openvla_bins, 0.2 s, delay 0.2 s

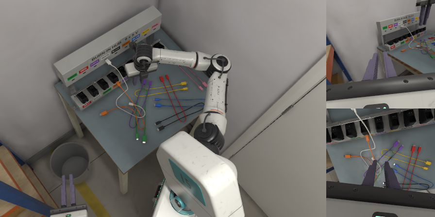R -115 -124 1458, -16 33 93, 92 -28 26, 23. L -375 275 1249, -20 -83 52, 97 -11 20, 16. Base. Camera 2254, 10 -39 -91

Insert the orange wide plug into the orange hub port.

109 145 130 134 105 72 47 128 128 128 128 128 128 33 128 128 128
